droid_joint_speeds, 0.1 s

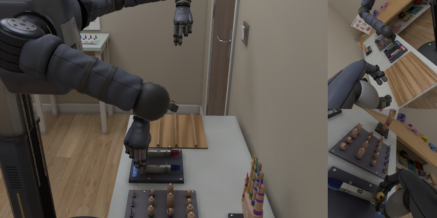R joints 69 5 -114 99 76 -105 -159, 328 -55 47, 0 0 -100, -14 -99 0, 17, tips 15 31 124, 24 63 125, 6 64 125, -10 40 62, -21 39 57. L joints 71 80 -60 93 123 -92 -74, 428 401 334, 0 0 -100, 0 100 0, 30, tips 15 -24 124, 24 -69 125, 7 -69 125, -10 -40 66, -21 -39 60. Torso joints 770. Camera 449 -951 699, -5 89 -45, 100 6 0

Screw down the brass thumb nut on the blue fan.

[-0.26, 0.35, 0.61, -0.38, 0.60, 0.20, 1.08, 0.98, 0.000, 0.000, 0.000, 0.000, 0.000, 0.000, 0.000, 0.000, 0.000, 0.000, 0.000, 0.000, 0.000, 0.000, 0.000, 0.00, 0.01, 0.00, 0.01, 0.01, 0.01, -0.01, 0.69, 0.000, 0.000, 0.000, 0.000, 0.000, 0.000, 0.000, 0.000, 0.000, 0.000, 0.000, 0.000, 0.000, 0.000, 0.000, 0.001]
